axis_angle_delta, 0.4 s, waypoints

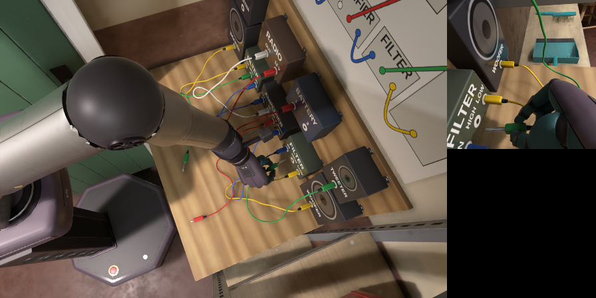R 631 -119 114, 66 10 -75, -13 -96 -24, 2, tips 14 34 124, 16 58 126, 7 45 62, -10 43 56, -22 42 51. Base. Camera 404 -234 892, 15 27 -95, 92 -38 4

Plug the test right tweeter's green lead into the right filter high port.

position: 0.3 -0.3 0.0; rotation: -0.16 0.24 -0.96 2.6; gripper: 0.0; thumb: 0.1 1.0 -0.3; index: 0.1 -1.1 -0.4; middle: 0.0 0.0 0.0; ring: 0.0 -0.1 0.0; little: 0.0 0.0 0.0
base: 0.0 0.0 0.0
